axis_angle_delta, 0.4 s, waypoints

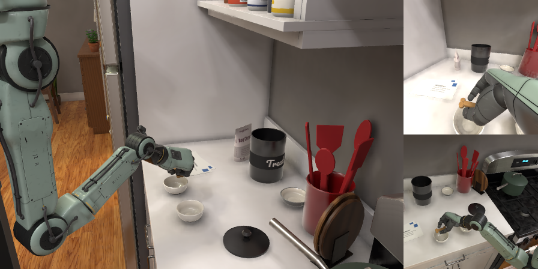R 442 320 86, 4 55 -83, 100 1 5, 9, tips 19 36 148, 21 76 150, 8 53 77, -13 50 69. Camera 283 -801 707, 20 90 -39, 98 -21 0

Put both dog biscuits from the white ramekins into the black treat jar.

position: 6.1 0.7 7.2; rotation: 0.23 -0.97 0.01 14.1; gripper: 0.0; thumb: 0.1 1.1 -0.3; index: 0.1 -1.0 -0.3; middle: 0.0 0.1 -0.1; ring: 0.0 0.2 -0.1
